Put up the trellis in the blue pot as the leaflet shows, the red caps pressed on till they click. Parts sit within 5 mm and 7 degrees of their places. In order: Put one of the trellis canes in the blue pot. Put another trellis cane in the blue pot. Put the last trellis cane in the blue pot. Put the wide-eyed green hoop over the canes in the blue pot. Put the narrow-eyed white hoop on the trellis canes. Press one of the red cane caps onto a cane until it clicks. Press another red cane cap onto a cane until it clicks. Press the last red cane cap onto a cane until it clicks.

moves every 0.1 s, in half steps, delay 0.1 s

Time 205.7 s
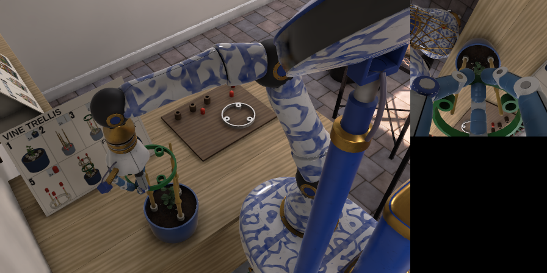C548 R452690381501600502437499578006t500486647i511505647m495503645e528626407

R518506538496500500500
R521508546
R521508544498500498500
R513512531498500498500
R506516515
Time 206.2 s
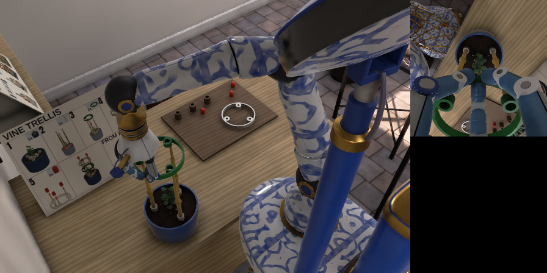C548 R456692391501600499438501578006t500486647i511505647m495503645e535624408

R503522506
R500526502
R500538500
R500550500
R502550500
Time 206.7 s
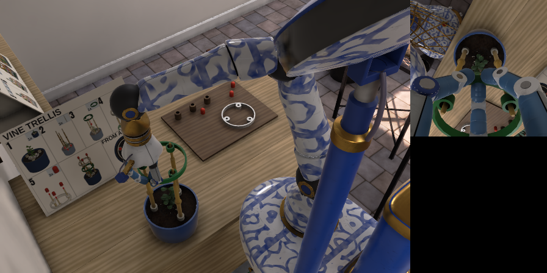C548 R456700392501600499437502578006t500486647i511505647m495503645e535624409

R502538498
R500520500
R500506500
hold
hold
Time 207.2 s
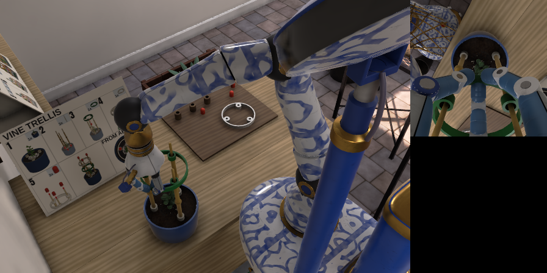C548 R457707392501600499437502578006t500486647i511505647m495503645e533625410

R500504502498502502500
R501510506
R500514504498500502500e499502510
R500518500
R500520500
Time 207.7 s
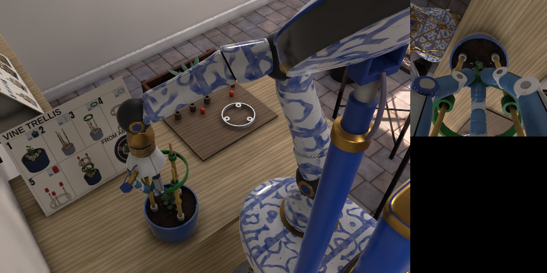C548 R456710393499600497438502578006t500486647i511505647m495503645e534625411

R500518500
R500510500
hold
hold
R500520500
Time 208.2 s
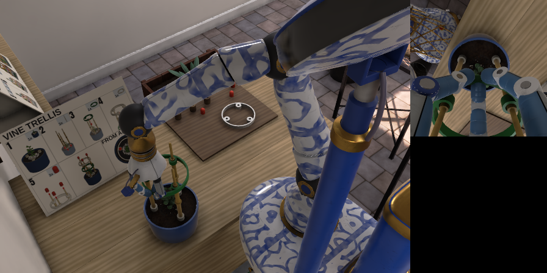C548 R456713393499600497438502578006t500486647i511505647m495503645e533625412

R500540502498500500500
R502550502496500500500
R502550502496500502500
R502544500496500502500
R502536500
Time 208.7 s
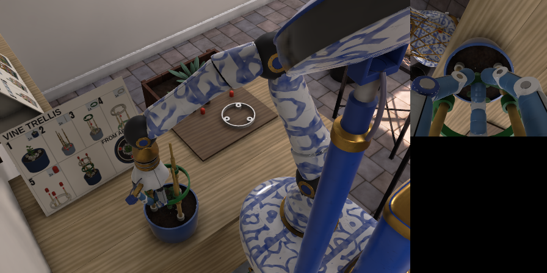C548 R457725393499600495438503578006t500486647i511505647m495503645e529627415

R500520502498500500500
hold
hold
hold
hold
Rt500500499i499500499m501499499
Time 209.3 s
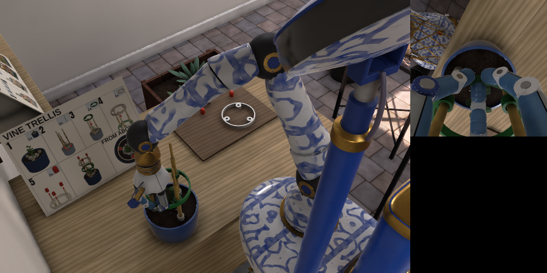C548 R456728393499600494438504578006t500486647i511505647m495503645e528629416

Rt500501500i499500500m501500500
Rt500499500i500501500m500500499
Rt500499500i501501500m500500499
Rt500498500i502501500m500501499
Rt500497500i502502500m499501500
Rt500494500i505503500m494504500
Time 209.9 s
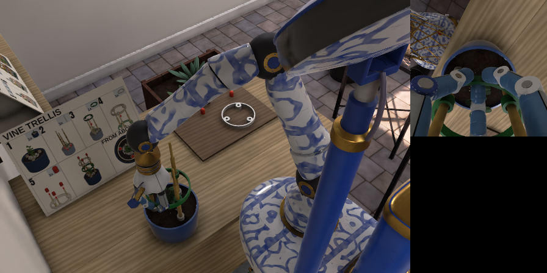C548 R456728393499600494438504578010t500484647i513506647m492504645e528629416

Rt500490500i508506500m488507501
Rt500487499i512508499m484510501
Rt500489499i511507499m485509501
Rt500494500
hold
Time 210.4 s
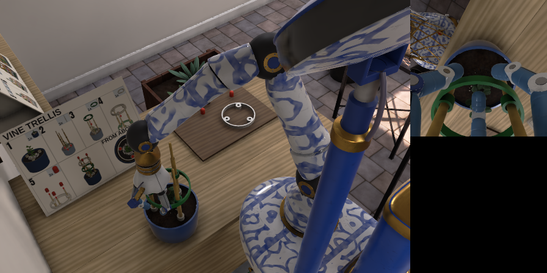C548 R456728393499600494438504578040t500470646i524513646m477513646e528629416

hold
hold
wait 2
R500496500
R500478500
R502458500
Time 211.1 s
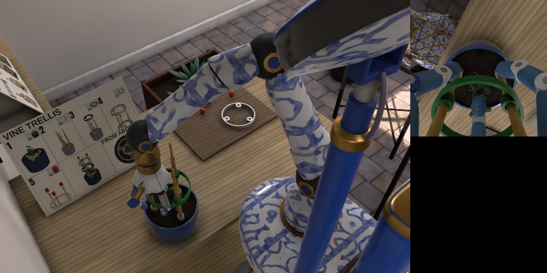C548 R456728393499600494438504578048t500468647i528516646m472516646e528629416

R502438500501498506500
R500422500501498510500e549476474
R502410500504498516500e562472459
R504400500504496520500
R504396498504496522500
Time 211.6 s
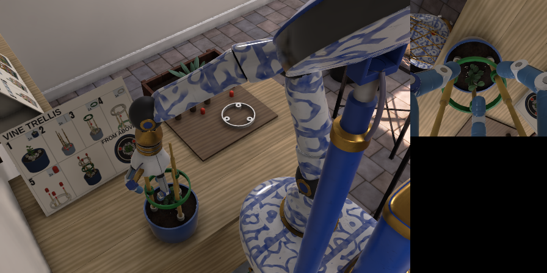C548 R457707393488599495437496577048t500468647i528516646m472516646e539623409

R506398501504496522500
R518406516506494521500
R533420528508494521500
R551466545510496513500
R565512561513496505500
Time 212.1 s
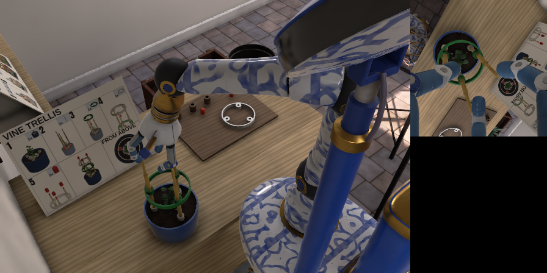C548 R462682397468595501435478573048t500468647i528516646m472516646e559619378

R568540565514496498500
R567552563513498494500
R567556563511498493500
R567556563511498493500
R567556563513500494500
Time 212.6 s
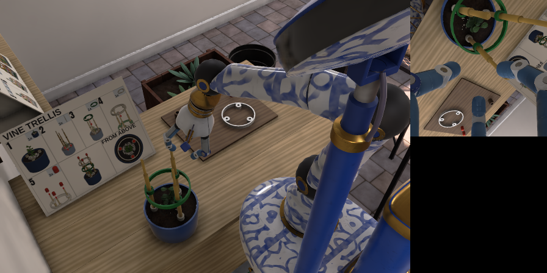C548 R480694415470595510433471568048t500468647i528516646m472516646e568622367

R567556561513500494500
R565556561513498492500
R563556563513498492500
R560556566511498493500
R554558570509498491500
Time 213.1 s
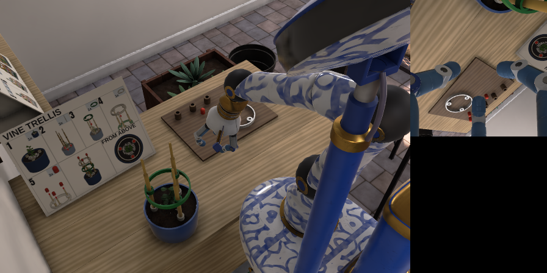C548 R498710433474594520430467563048t500468647i528516646m472516646e570623366

R543558578505498491500
R535556583503496490500
R528556585501496490500
R520556588499496490500
R518556591497496488500
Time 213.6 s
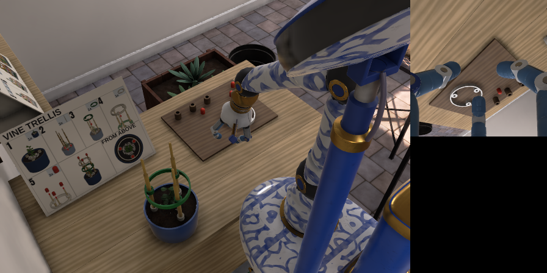C548 R508725455481596521425472560048t500468647i528516646m472516646e561619385

R516554591497496488500
R516554589499496488500
R518554589499498488500
R516556591499496490500
R516556591499496490500
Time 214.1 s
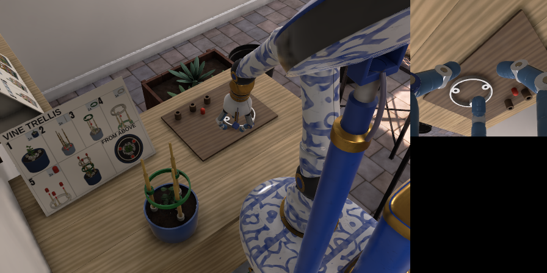C548 R513740480491598517421482558048t500468647i528516646m472516646e552622416

R516556591497496488500
R516558589497496488500
R512566575499496492500e483554582
R510572555501496494500e484552570
R505566530e483542548
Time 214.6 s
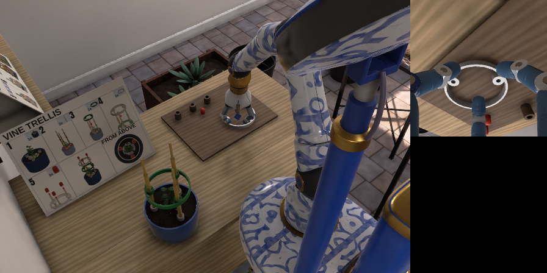C548 R517757502499599513417492555048t500468647i528516646m472516646e546635441

R501552508
R500530500
hold
hold
hold
R500506500498500498500t500506500i496498500m504498500
